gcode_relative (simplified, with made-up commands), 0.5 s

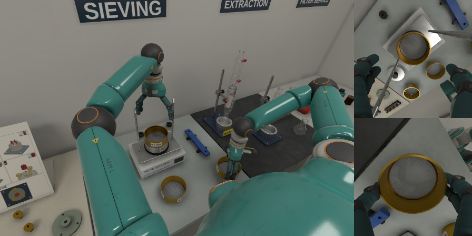R 334 -221 51, 0 2 -100, -77 64 1, 97, tips 0 -59 146, 12 56 147, -12 55 147. L 565 22 273, 1 0 -100, -72 -70 0, 116, tips 0 68 146, 12 -66 147, -12 -66 147. Base. Camera 12 249 729, 67 -40 -63, -49 -87 4

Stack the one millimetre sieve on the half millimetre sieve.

T1 G91 G1 X50.2 Y76.4 Z83.3 A0.0 B0.0 C0.0 S82.6
T2 G91 G1 X-44.6 Y45.3 Z106.2 A0.0 B0.0 C0.0 S115.8
T2 M100 (thumb) 0.0 -1.0 -0.1
